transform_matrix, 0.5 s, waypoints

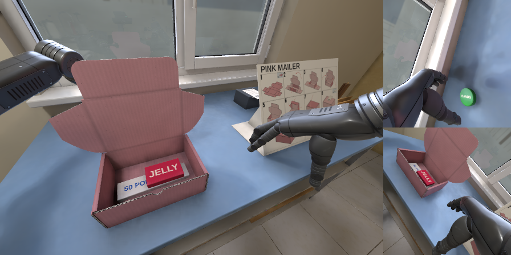R 435 -204 142, 1 0 -100, 76 65 0, 96, tips 15 -12 123, 21 105 124, 4 106 126, -13 107 122, -27 102 104. L 787 316 91, 11 33 -94, -95 30 0, 90, tips 15 6 125, 21 -99 126, 4 -99 125, -13 -99 122, -28 -99 105. Base. Head -4 17. Camera 274 -7 358, 79 -7 -61, -7 -100 2
right matrix: -0.648 0.762 0.006 0.435 0.762 0.648 -0.001 -0.204 -0.005 0.003 -1.000 0.142; gripper: 0.096; thumb: 0.015 -0.012 0.123; index: 0.021 0.105 0.124; middle: 0.004 0.106 0.126; ring: -0.013 0.107 0.122; little: -0.027 0.102 0.104
left matrix: -0.279 -0.954 0.105 0.787 -0.897 0.298 0.327 0.316 -0.344 -0.003 -0.939 0.091; gripper: 0.090; thumb: 0.015 0.006 0.125; index: 0.021 -0.099 0.126; middle: 0.004 -0.099 0.125; ring: -0.013 -0.099 0.122; little: -0.028 -0.099 0.105
base: 0.000 0.000 0.000
head: -0.070 0.291

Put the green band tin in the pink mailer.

right matrix: -0.648 0.762 0.005 0.435 0.762 0.648 -0.002 -0.203 -0.005 0.003 -1.000 0.141; little: -0.028 0.103 0.103
left matrix: -0.279 -0.955 0.103 0.787 -0.897 0.297 0.327 0.318 -0.343 -0.001 -0.939 0.019; gripper: 0.078; thumb: 0.015 -0.001 0.125; index: 0.021 -0.094 0.126; middle: 0.004 -0.092 0.125; ring: -0.013 -0.093 0.122; little: -0.028 -0.093 0.108
